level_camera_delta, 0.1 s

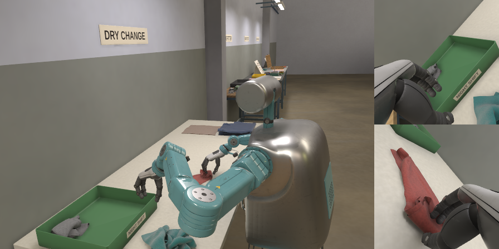R 100 711 1551, -20 98 -2, -98 -20 -9, 29, tips 15 25 124, 21 69 125, 4 69 126. L -158 518 943, -7 100 5, 85 8 -52, 43, tips 15 -18 124, 21 -75 125, 4 -76 126. Base. Camera 1539, -1 26 96, 100 5 0

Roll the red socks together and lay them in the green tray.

R499507500500500500501t500500500i500499500m500500500 L500500500500500500501t500500500m500501499
